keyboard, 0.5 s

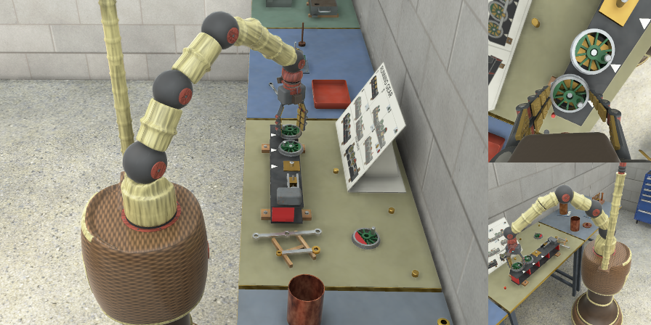R 162 1225 1887, 0 100 0, -88 0 -48, 83. Base. Camera 1345, 0 59 81, 100 1 0

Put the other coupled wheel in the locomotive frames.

> f7 s1 z16
